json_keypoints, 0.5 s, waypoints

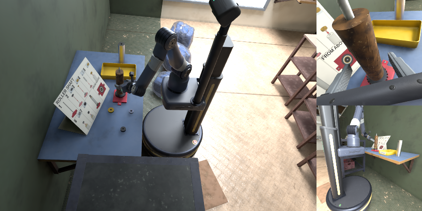R 461 68 884, 47 -73 -50, -84 -55 0, 80. Base. Camera 402 1119 1938, -13 -63 -77, -99 7 11
{"arm": {"points": [404.5, 155.3, 943.5, 503.1, 95.4, 883.4, 419.3, 40.7, 883.9]}, "base": [0.0, 0.0, 0.000]}

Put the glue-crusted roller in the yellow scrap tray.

{"arm": {"points": [420.6, 131.1, 938.9, 518.0, 70.6, 878.8, 436.9, 17.4, 879.2]}, "base": [0.1, 0.0, 0.000]}
